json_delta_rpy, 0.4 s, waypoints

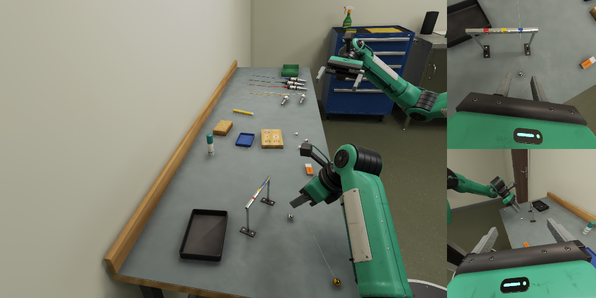R 601 -12 300, -25 92 -30, 95 29 11, 110. L 473 351 100, 56 2 -83, 3 -100 0, 42. Camera 194 848 608, 65 -55 -53, -67 -74 -5

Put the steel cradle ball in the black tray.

{"right": {"position": {"x": -0.1, "y": -0.1, "z": 0.0}, "rotation": {"roll": 0.1, "pitch": -0.1, "yaw": 0.0}}, "left": {"position": {"x": -0.5, "y": -3.4, "z": -18.2}, "rotation": {"roll": 0.1, "pitch": 1.5, "yaw": 1.0}}}
